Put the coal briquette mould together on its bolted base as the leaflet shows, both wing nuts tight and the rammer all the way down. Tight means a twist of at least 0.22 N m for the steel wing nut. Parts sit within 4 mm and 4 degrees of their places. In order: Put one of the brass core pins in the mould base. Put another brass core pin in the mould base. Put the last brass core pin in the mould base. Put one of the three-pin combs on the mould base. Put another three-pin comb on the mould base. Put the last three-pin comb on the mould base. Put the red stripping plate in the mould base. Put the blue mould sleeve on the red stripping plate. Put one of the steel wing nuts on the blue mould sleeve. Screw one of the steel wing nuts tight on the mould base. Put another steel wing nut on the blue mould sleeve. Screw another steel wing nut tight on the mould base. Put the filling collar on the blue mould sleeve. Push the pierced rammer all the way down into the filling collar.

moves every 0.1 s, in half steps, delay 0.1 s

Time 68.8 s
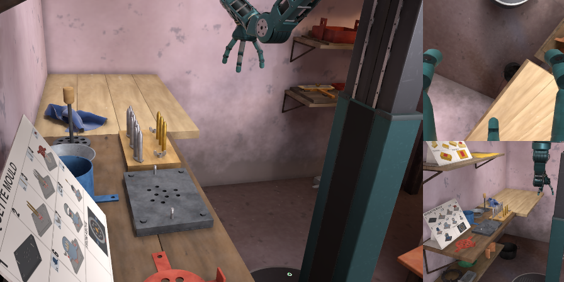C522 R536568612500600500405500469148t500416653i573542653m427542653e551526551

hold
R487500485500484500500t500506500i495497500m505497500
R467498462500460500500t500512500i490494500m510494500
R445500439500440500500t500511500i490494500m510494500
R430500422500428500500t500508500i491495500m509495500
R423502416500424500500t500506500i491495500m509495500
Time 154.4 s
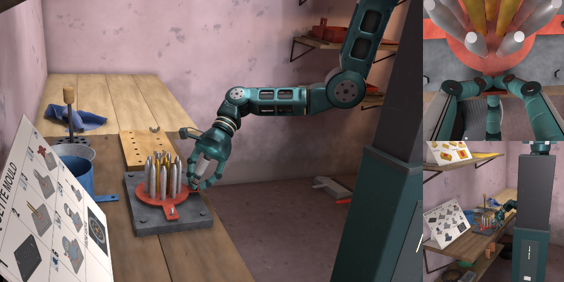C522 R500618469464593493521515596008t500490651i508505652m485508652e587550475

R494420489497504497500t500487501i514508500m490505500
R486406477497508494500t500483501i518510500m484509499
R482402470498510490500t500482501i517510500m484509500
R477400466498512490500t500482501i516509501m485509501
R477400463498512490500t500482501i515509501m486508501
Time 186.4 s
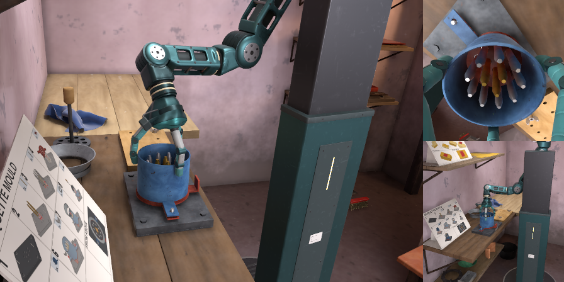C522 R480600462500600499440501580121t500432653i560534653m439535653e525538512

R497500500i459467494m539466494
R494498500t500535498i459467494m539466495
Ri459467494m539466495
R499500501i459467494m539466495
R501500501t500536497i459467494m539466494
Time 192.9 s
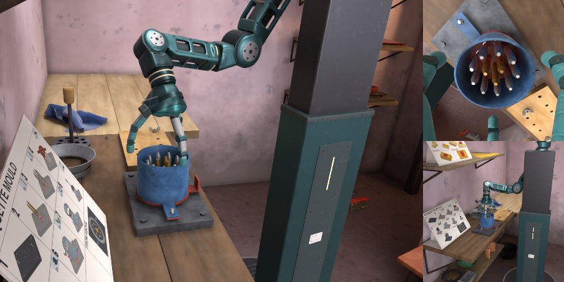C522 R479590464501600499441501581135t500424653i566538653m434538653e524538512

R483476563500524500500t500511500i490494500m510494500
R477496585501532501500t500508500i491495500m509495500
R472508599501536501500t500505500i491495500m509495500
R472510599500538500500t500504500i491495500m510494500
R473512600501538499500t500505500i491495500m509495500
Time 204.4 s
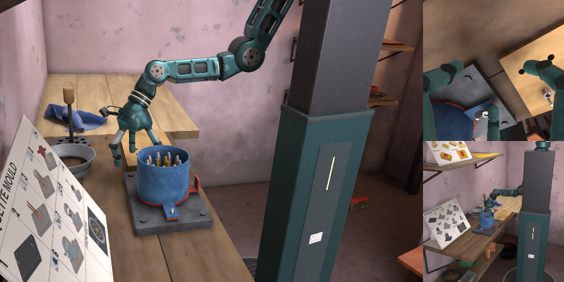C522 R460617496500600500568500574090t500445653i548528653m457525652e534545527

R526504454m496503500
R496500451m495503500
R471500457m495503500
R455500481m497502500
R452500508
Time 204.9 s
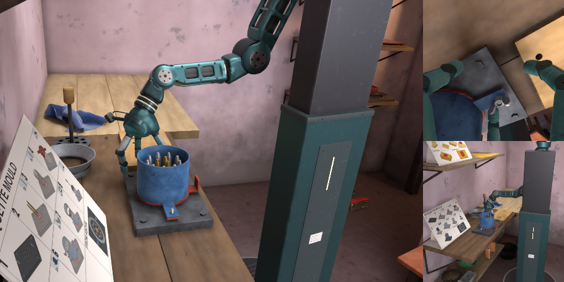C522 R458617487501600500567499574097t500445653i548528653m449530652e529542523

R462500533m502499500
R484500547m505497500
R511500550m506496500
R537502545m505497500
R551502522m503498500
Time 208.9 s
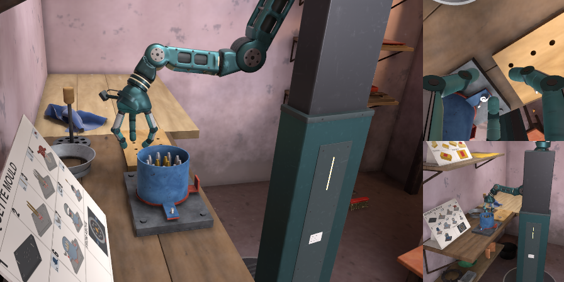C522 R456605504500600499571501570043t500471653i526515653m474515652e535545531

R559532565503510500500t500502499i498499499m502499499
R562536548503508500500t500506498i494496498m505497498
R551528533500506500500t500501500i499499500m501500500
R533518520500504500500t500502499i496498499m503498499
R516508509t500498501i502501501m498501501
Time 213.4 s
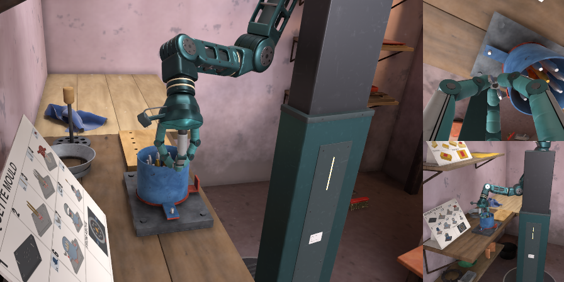C522 R489599438500600501473499596011t500488651i513508652m488507652e530536502

R494576489i485495493m511496495
R497562497499498501500i485495493m511496495
R499540501t500505497i485495492m512496494
R500518503i485495492m512496494
R499504501i485495492m512496494
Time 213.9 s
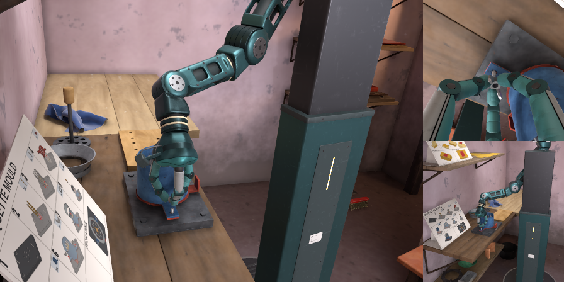C522 R488612436500600500469500595011t500488651i513508652m488507652e526533498

R499500501i485495493m511496495
Rt500505498i485496493m511497495
R500502500i485496493m511496495
R501506499i485496493m511496495
R501510499i485496493m511496495
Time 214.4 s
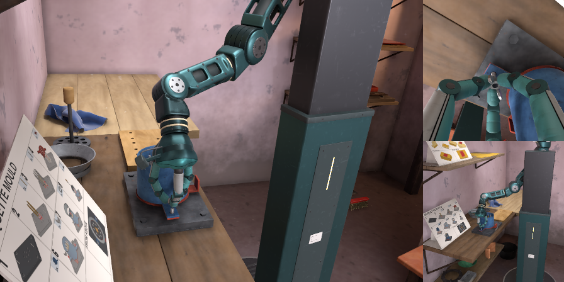C522 R488613437500600500470500595011t500488651i513508652m488507652e526533498

R503512500i485496493m511496495
R501510499i485496493m511496495
R501510499i485496493m511496495
R500510500i485496493m511496495
R501512501i485496493m511496495
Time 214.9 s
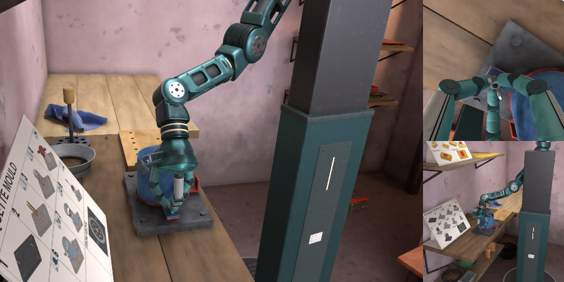C522 R488616436500600500469500595011t500488651i513508652m488507652e525531497

R500510500i484496493m511496495
Ri484496493m511497495
Ri484496492m511497495
Ri484496492m511497495
Ri484496492m511497495
Rt500503499i491498496m506498497
R499498501t500501500i499500500m501500500
R501498501t500499500i501500500m499500500
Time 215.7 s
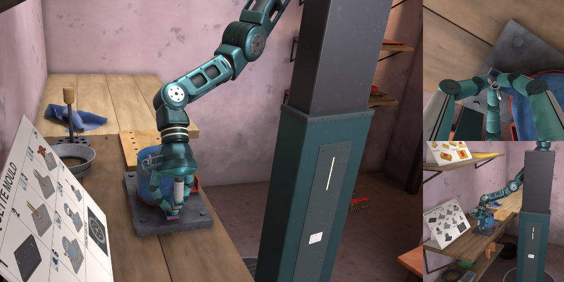C522 R489617436500600500469500595012t500488652i513508653m487507652e524531496

R504498501t500498500i501501500m499501500
R508500500t500498500i501501500m498501500
R510500498t500497500i501501500m497501500
R513500498t500492500i506503499m493504500
R513500498t500486500i511506498m489506500
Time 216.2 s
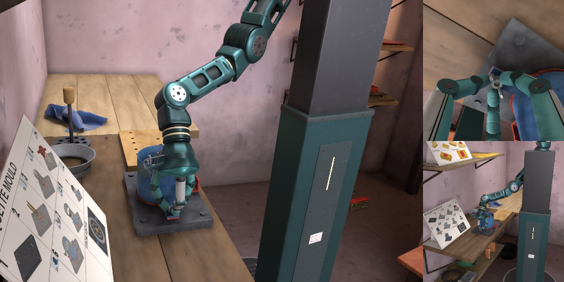C522 R490617436500600500470500595023t500483652i519511654m483510652e526532497

R511500500t500483500i515509497m486508500
R510498498t500482500i519511497m484509500
R508498500t500482500i515509500m484509500
R508500500t500482500i513507501m484509500
R510500498t500485500i510506502m486508500
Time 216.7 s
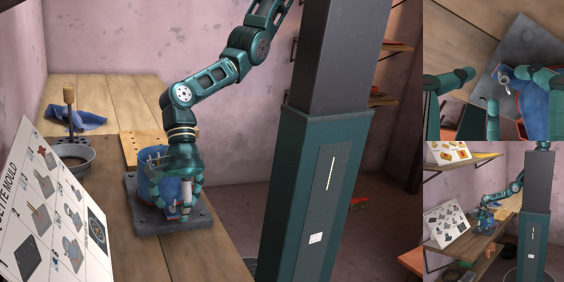C522 R493617436500600500469500595076t500454652i542524652m461522653e528534498

R508498497i506504501m491505500
R510498498
R510500498
R510500498
R508500500
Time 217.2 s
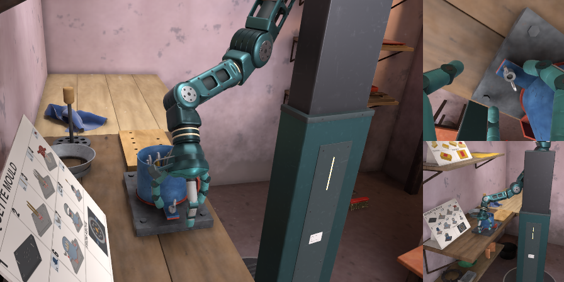C522 R495616435500600500469500595093t500445652i548527653m453527653e530535499

R513500507
R522500520
R534500525
R543500512
R542500490
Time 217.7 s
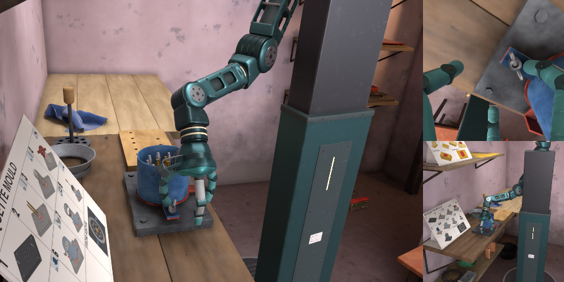C522 R501616438500600500470500595094t500445652i548528653m452527653e537540505

R534502469
R516502455i495497500
R492500449499500499500
R467498456i495497500
R451498477
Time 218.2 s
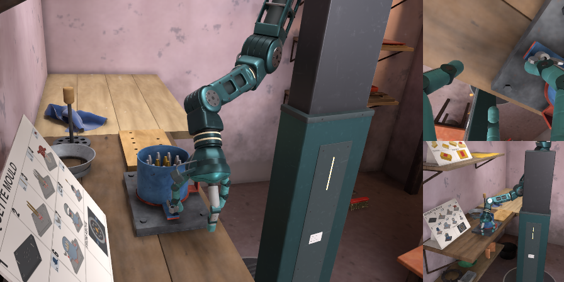C522 R505617431501600501471500596093t500445652i548527652m452527653e534536497

R448498501499498501500
R460500529i504502500
R481500545i505503500
R508500551i505503500
R529500540500502500500i505503500
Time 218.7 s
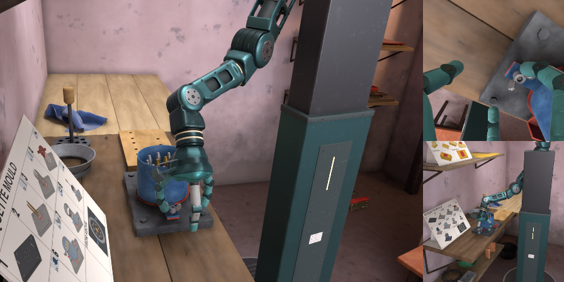C522 R496617435500600500470500595092t500445652i545526652m452527653e532537501

R545502519
R546502491
R537502469
R518500457i496498501
R495498452i495497501
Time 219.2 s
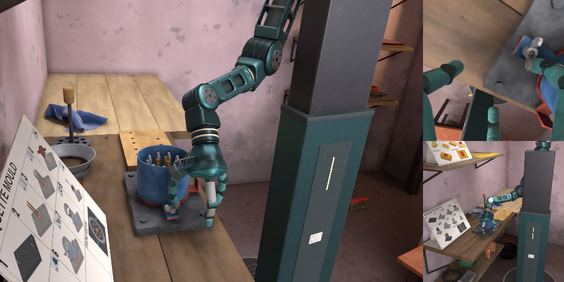C522 R506617436500600501471499596097t500445652i552530652m452527653e538540502

R471496452497500500500i495497501
R453498471i497498500
R447498492
R456502522i503502500
R473500541
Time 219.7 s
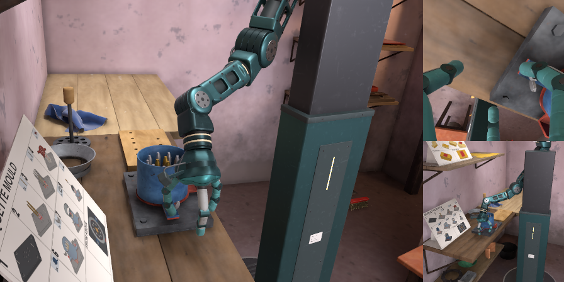C522 R497617430500600500472500596090t500445652i543525653m452527653e530533495

R501500550i505503500
R524498541i505503500
R542500525
R547502499501502499500
R540502474
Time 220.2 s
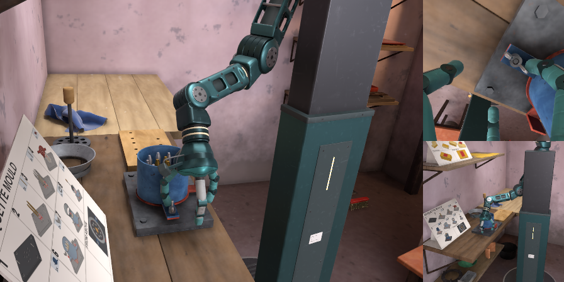C522 R502617438500600499472500596097t500445652i552530653m452527653e537540505

R522502458500502500500i496498500
R499500450i495497500
R475498453i495497500
R456496468i497498500
R449496488
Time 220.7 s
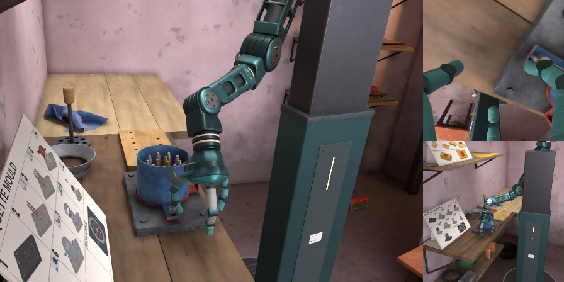C522 R503617430500600500474500597091t500445652i544525652m452527653e533535496

R451498512i502501500
R469502537i505503500
R494502548500500500500i505503500
R519500544500502500500i505503500
R539498528i504502500
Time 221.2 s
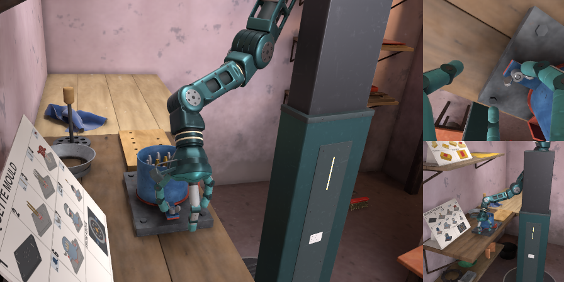C522 R498617437500600500473500596094t500445652i549528652m452527653e534538502

R547500505
R542502478
R527502462i496498500
R504500452i494497501
R479498451i494497501
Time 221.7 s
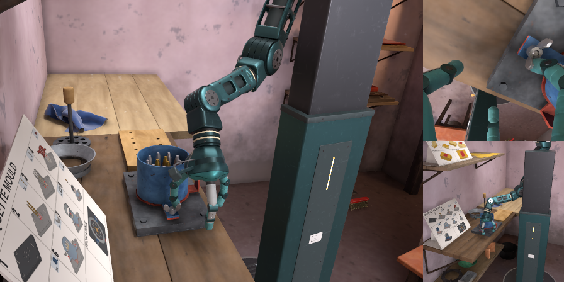C522 R507618434500600501474499597097t500445652i552530652m452527653e537538500

R459496462497500500500i496498501
R450496484
R448498509
R465500533i504502500
R488500549500500500500i505503500
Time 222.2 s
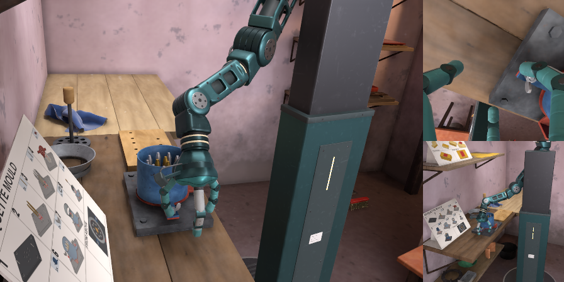C522 R497618430500600500475500597090t500445652i543525653m452527653e530534496

R515498546i505503499
R535498532i505503499
R542498511
R535500491
R522500485i496498500
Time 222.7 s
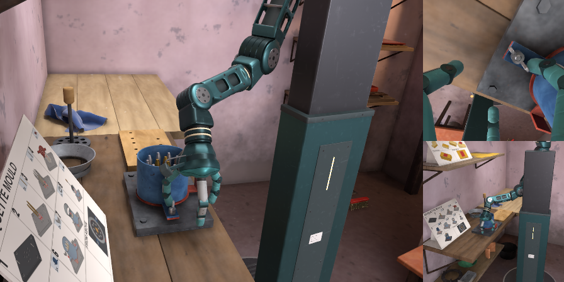C522 R503617438500600500475500597098t500445652i554531652m452527653e538540504

R511500488i493496501
Ri491495501
Ri489494501
Ri488493501
Ri488493500
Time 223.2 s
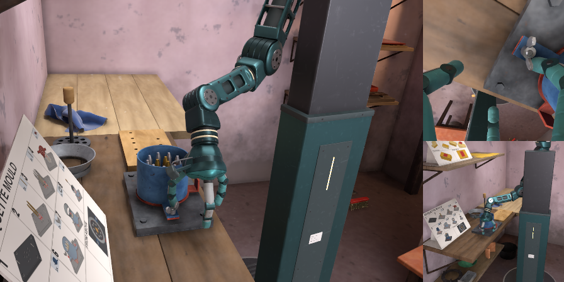C522 R504617437500600500475500597098t500445652i554531652m452527653e538540504

R507498493i487493500
R509498490i487492500
R512498487i486492500
R512498484
R510498480i485491500
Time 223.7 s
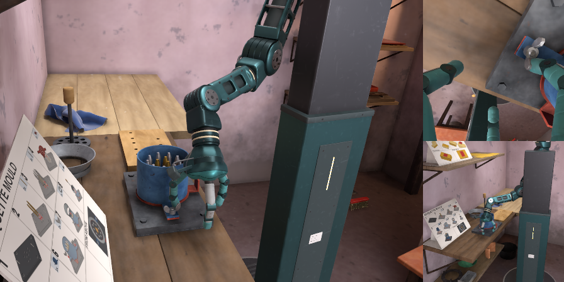C522 R505617436500600500476500597097t500445652i552530652m452527653e539540503

R509498476i484491500
R505498474i483490499
R502496472i481489499
R497496468
R494496462i480488499
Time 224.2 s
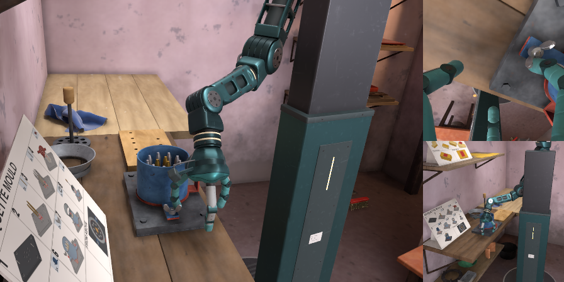C522 R506617434500600502478498598097t500445652i553530652m452527653e538539501

R494496462i479488499
Ri479488499
Ri479488499
Ri478487499
hold
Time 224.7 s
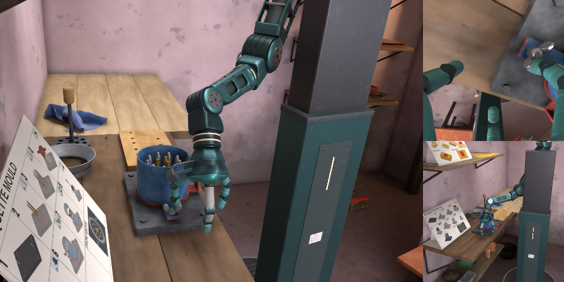C522 R505618434500600502481497598096t500445652i551530652m452527653e537538500

Ri477487498
hold
R497496462494486497500i476486498
R495496458
R492496455
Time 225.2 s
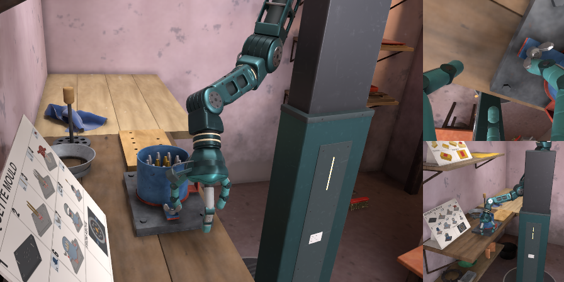C522 R505618434499600503482497598096t500445652i550529652m452527653e537538499

R489496452i475486498
R488496454
R489496452i475486497
hold
hold
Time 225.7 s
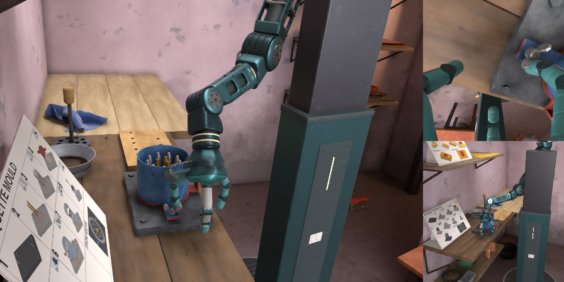C522 R505618434499600503484496599094t500445652i548528652m452527653e536537498

hold
R496494451i477487498
R499494450
R493492461i489494499
R492502488i511506502
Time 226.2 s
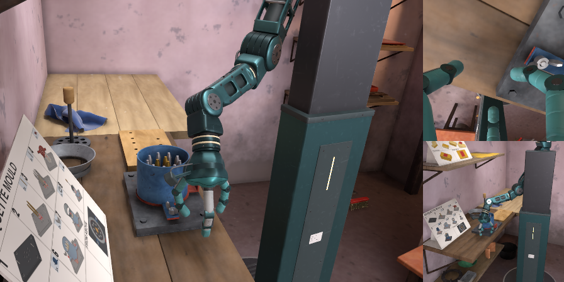C522 R505618426500600501477499597077t500445652i526515650m452528653e535535494

R490496502i519511502
Ri519511501
hold
R501500499500500500500
hold
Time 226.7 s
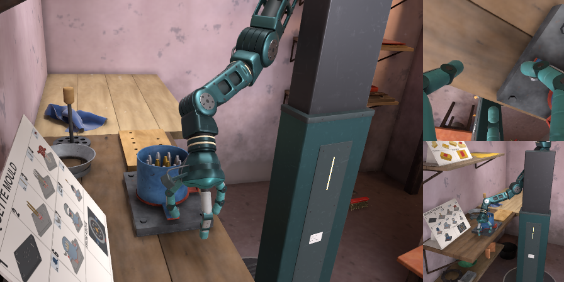C522 R503617427500600500475500597093t500445652i546527652m452528653e533533493

R501502496
hold
hold
hold
hold
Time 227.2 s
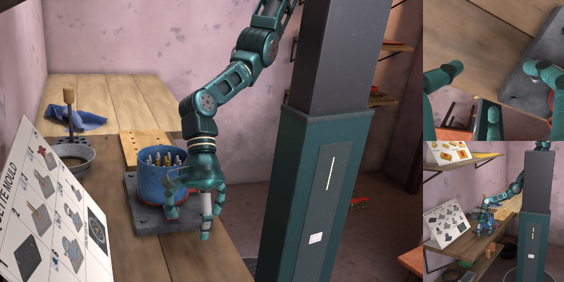C522 R503617426500600500476500597093t500445652i547527652m452528653e533533493

R500476500
R497448500
R486426509500504500500
R474418522500510500500
R461420540500514500500
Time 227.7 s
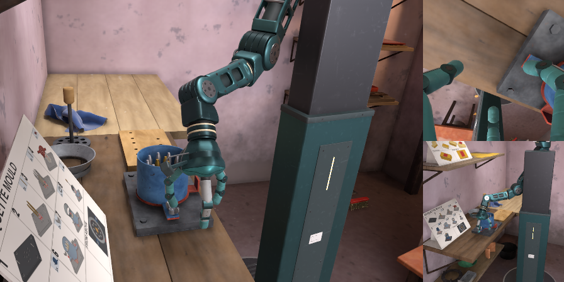C522 R501606427500600499477501597093t500445652i547527652m452528653e535537499

R454430553501516499500
R453440563501516499500
R460448564501516501500
R473464554501512501500
R485478537501508499500
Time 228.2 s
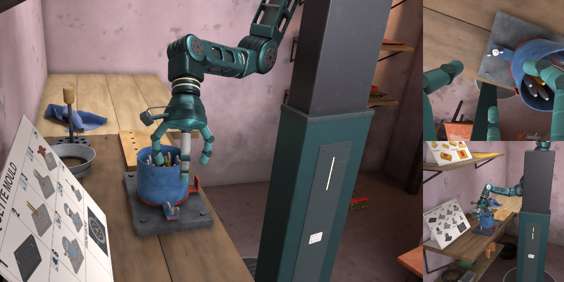C522 R490588443500600499492501600093t500445652i547527652m452528653e535541508

R492490517501504499500
R496498504
hold
R500500500
hold
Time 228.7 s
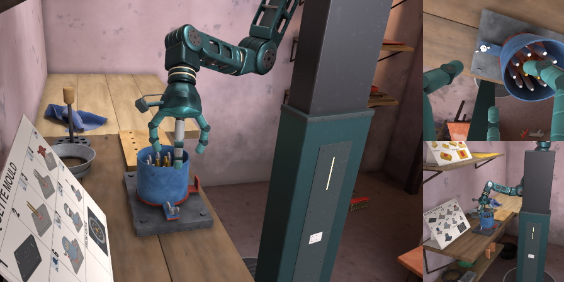C522 R489587445500600500494500600093t500445652i547527652m452528653e535541509

B501500500
B509500500
B523500500
B538500500
B550500500
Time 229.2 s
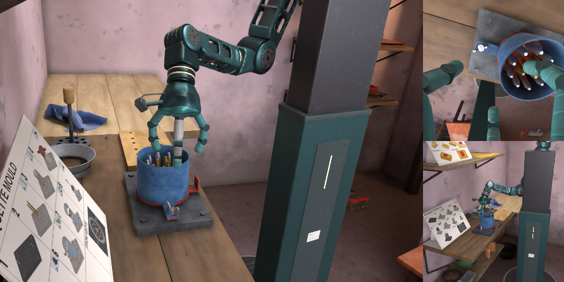C522 R487587449500600500493500600093t500445652i547527652m452528653e531541516

B557500500
B558500500
B552500500
B542500500
B527500500
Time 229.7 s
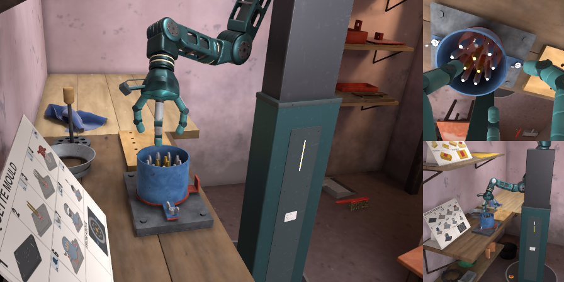C522 R473587477500600499494501600093t500445652i547527652m452528653e518541541

B511500500
hold
hold
hold
hold
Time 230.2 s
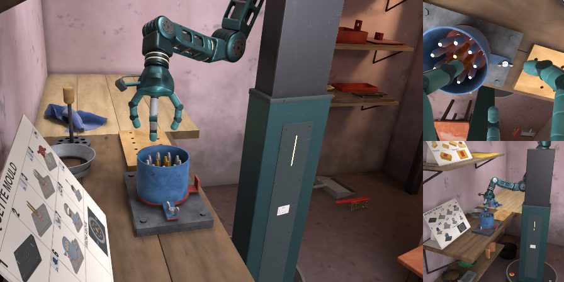C522 R472587479500600500494500600093t500445652i547527652m452528653e517541543

hold
hold
hold
hold
R485502516500490500500
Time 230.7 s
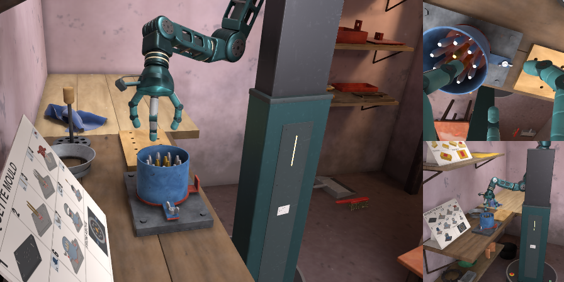C522 R472587480500600500494500600093t500445652i547527652m452528653e517541543

R466506537500478500500
R457518553500468500500
R457532558500464500500
R464548560500462500500
R471560555500462500500
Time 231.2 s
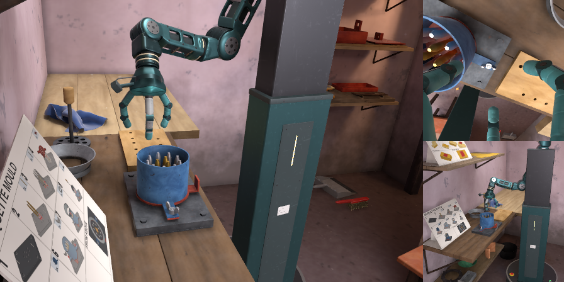C522 R462594493500600500467500594093t500445652i547527652m452528653e511540547

R476568543501462501500
R479572532501464501500
R484568518500470500500
R489560506500478500500
R494550500
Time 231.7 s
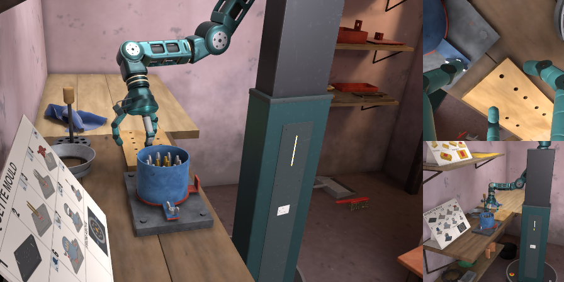C522 R458610500500600500442500582093t500445652i547527652m452528653e502535546

R500542500
R503524500
hold
R500500500
R500500500500498500500
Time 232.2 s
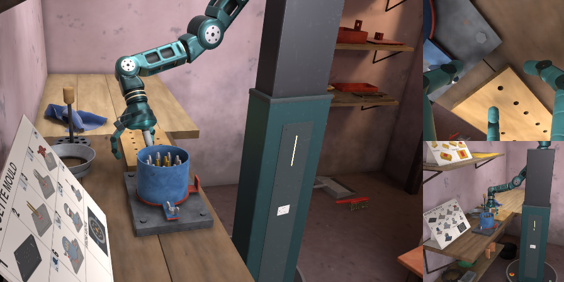C522 R458617500500600500440500580093t500445652i547527652m452528653e500533544

hold
hold
R500500503
R500500506
R502500507
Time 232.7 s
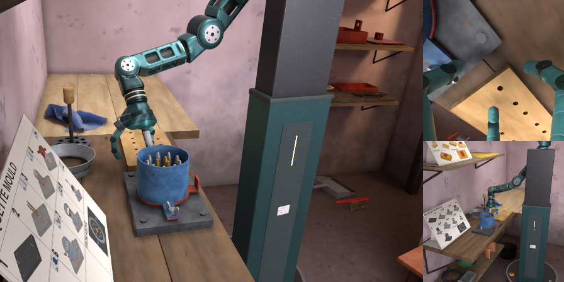C522 R458617500500600500439500580093t500445652i547527652m452528653e499533544

R503500508
R505500510
R507500510
R509498511
R512500511
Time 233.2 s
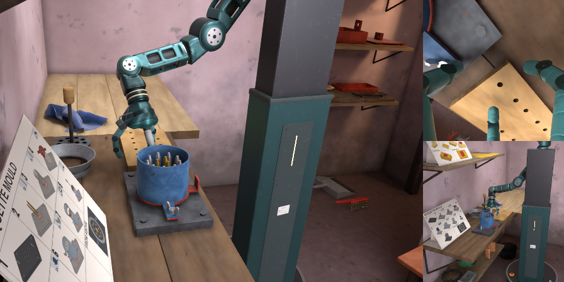C522 R459617502500600500440500580093t500445652i547527652m452528653e502535547

R515500511
R520502513
R525502514
R529502516
R529502516
